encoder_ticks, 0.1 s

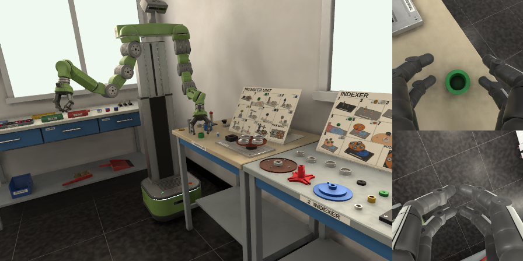R joints 70 30 9 92 132 148 167, 316 -697 248, 29 -22 -93, -36 -93 10, 4, tips 18 -10 147, 18 10 147, -18 10 147, -18 -10 147. L joints -14 4 20 66 30 -55 82, 642 4 43, 61 -36 -71, -51 -86 0, 68, tips 18 42 147, 18 -42 147, -18 -42 147, -18 42 147. Torso joints 777. Base. Camera 1974 -699 455, -86 43 -26, 47 88 -8
2845,2392,2146,3099,3552,3733,3946,4,18,-10,147,18,10,147,-18,10,147,-18,-10,147,1888,2096,2276,2798,2393,1420,2984,68,18,42,147,18,-42,147,-18,-42,147,-18,42,147,777,0,0,2048

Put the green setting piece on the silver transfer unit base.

2846,2392,2146,3100,3552,3734,3945,4,18,-10,146,18,10,146,-18,10,146,-18,-10,147,1887,2102,2265,2786,2390,1440,2972,69,18,42,147,18,-42,147,-18,-42,147,-18,42,147,777,0,0,2048
